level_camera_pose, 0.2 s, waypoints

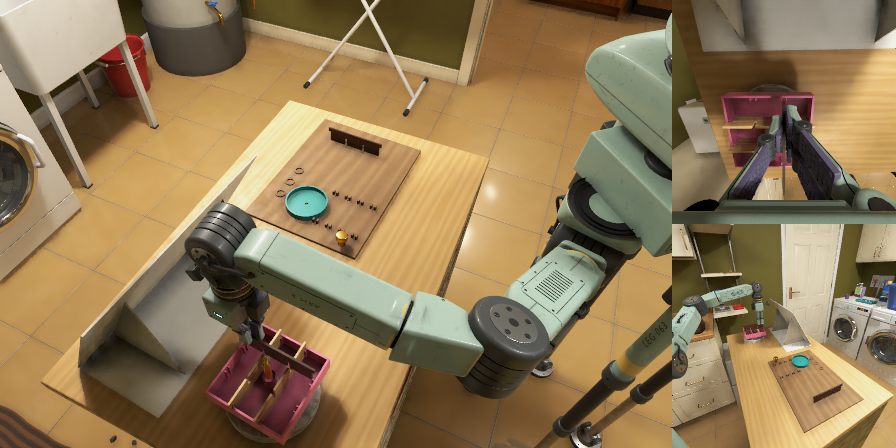R -141 722 380, 0 100 0, 49 0 87, 3. Base. Camera 861, 0 76 65, 100 0 0
R465680345500600500549500587003 B500500500

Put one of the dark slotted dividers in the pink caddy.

R465682345500600500549500587000
